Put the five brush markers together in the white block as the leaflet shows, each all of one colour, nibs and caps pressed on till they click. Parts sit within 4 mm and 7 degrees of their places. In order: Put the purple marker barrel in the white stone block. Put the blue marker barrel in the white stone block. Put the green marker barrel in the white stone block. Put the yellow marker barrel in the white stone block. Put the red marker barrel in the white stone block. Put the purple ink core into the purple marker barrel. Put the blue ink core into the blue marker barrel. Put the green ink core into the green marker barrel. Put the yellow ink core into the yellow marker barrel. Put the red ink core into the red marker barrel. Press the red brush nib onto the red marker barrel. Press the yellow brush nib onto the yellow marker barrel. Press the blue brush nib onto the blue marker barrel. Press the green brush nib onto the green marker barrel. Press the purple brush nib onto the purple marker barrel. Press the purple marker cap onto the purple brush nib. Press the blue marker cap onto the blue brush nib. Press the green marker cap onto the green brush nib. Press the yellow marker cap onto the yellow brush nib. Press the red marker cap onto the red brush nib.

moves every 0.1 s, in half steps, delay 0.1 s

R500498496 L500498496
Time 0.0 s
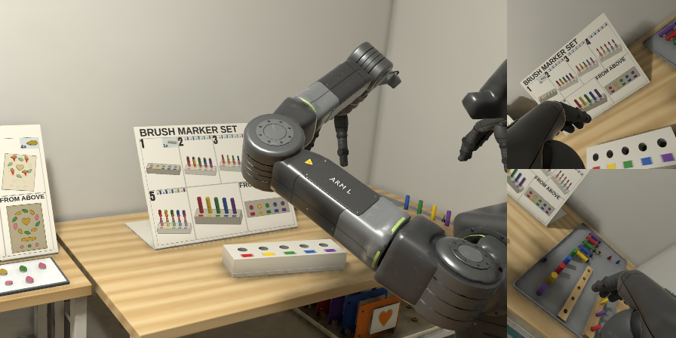C515 R639570583500600500439500579096t515488623i521606624m504606625r487607622l472604602e723551540 L539566549500600500562500421096t515512623i521394624m504394625r487393622l472396602e509550473

L493494490
L479490479e490482471
R498496498 L458484459e477470441
L439480438e467474418
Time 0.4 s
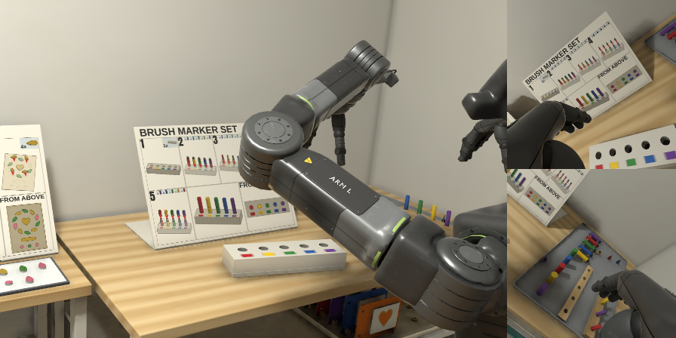C515 R639571583500600500439500579096t515488623i521606624m504606625r487607622l472604602e723552540 L537565546500600500562500421096t515512623i521394624m504394625r487393622l472396602e508549470

L428476424
R500498496 L424482421
L424482425
L424480425
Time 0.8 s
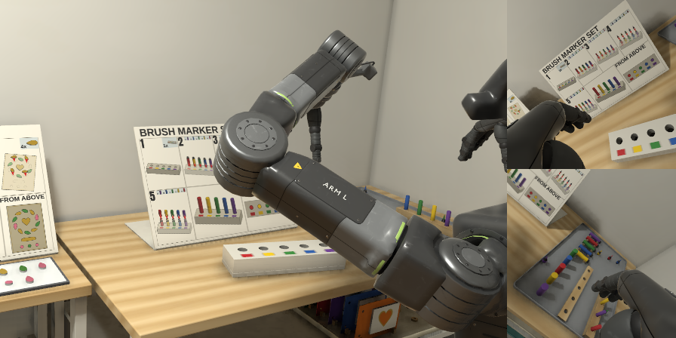C515 R639570583500600500439500579096t515488623i521606624m504606625r487607622l472604602e723551540 L522561531500600500562500421096t515512623i521394624m504394625r487393622l472396602e500547453

L424476423
L424474421
L424472423
L426470428
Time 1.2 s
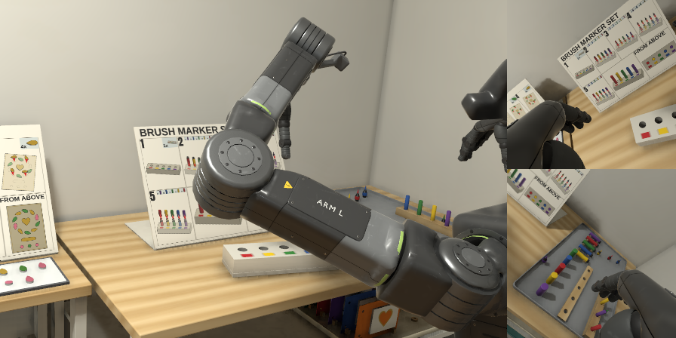C515 R639570583500600500439500579096t515488623i521606624m504606625r487607622l472604602e723552540 L506557516500600500562500421096t515512623i521394624m504394625r487393622l472396602e495551437

L437474438
L457484453
L476492473
hold
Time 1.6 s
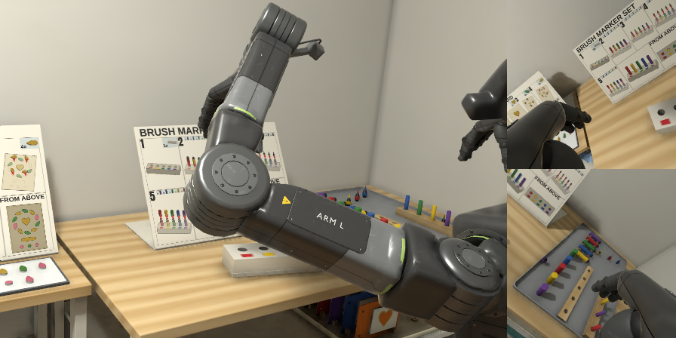C515 R639570583500600500439500579096t515488623i521606624m504606625r487607622l472604602e723552540 L494552504500600500562500421096t515512623i521394624m504394625r487393622l472396602e494553427

hold
hold
hold
hold
R500496496 L500498496
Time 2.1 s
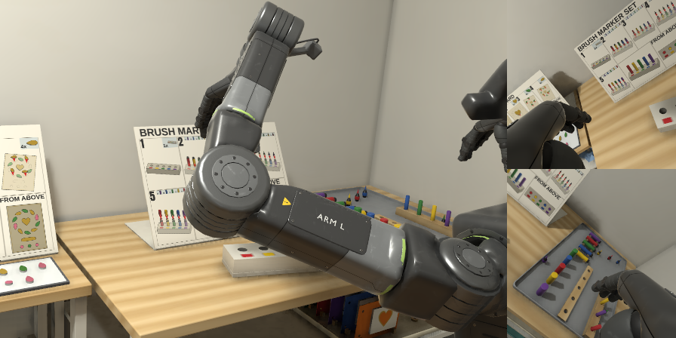C515 R639570583500600500439500579096t515488623i521606624m504606625r487607622l472604602e723552540 L494552504500600500562500421096t515512623i521394624m504394625r487393622l472396602e494554426

hold
R500496496
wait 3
B504499505
B515497519
B529495537
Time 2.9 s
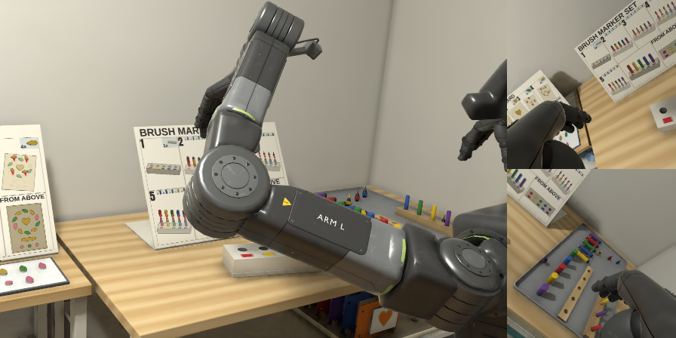C515 R638570583500600500438500579096t515488623i521606624m504606625r487607622l472604602e722551541 L493552503500600500562500422096t515512623i521394624m504394625r487393622l472396602e493554425

B541493552
L491506512 B547492560
B550491562
B546492558
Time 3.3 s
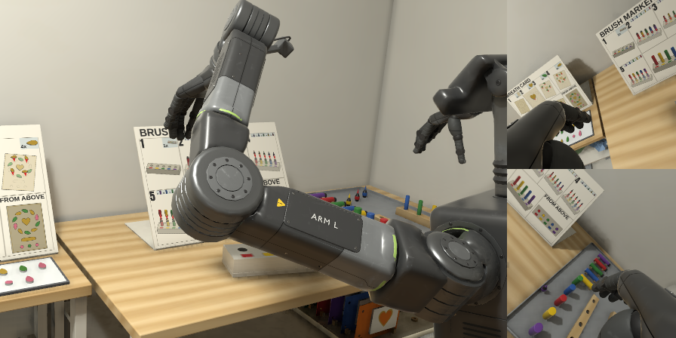C515 R610570598500600499428500569096t515488623i521606624m504606625r487607622l472604602e700551568 L479552499500600500573500431096t515512623i521394624m504394625r487393622l472396602e490554421

B537494548
B524496532
B510498513
hold
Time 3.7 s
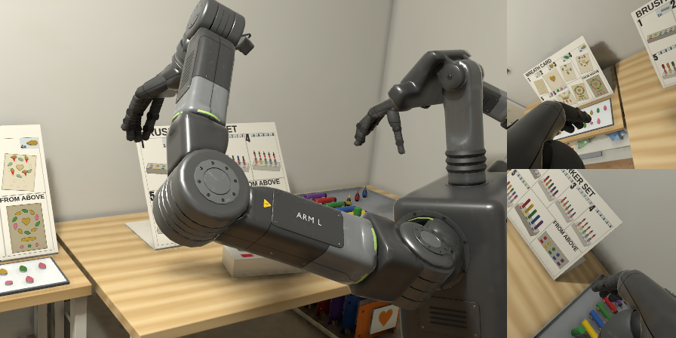C515 R580570609501600499418501558096t515488623i521606624m504606625r487607622l472604602e674551592 L464553492500600500582499443096t515512623i521394624m504394625r487393622l472396602e488554416

hold
hold
hold
hold
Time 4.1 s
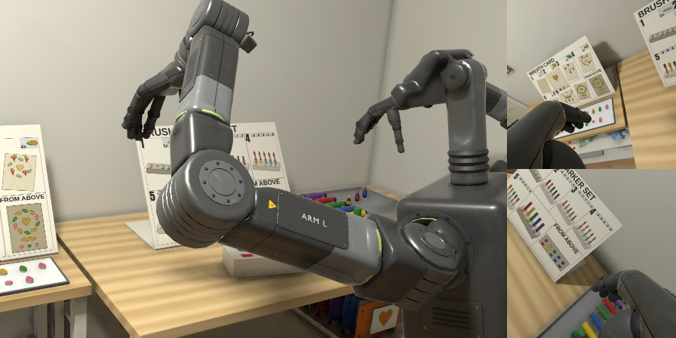C515 R581569608500600500418500557096t515488623i521606624m504606625r487607622l472604602e673551592 L466552490500600500582500443096t515512623i521394624m504394625r487393622l472396602e488553416

hold
L502496496
hold
hold
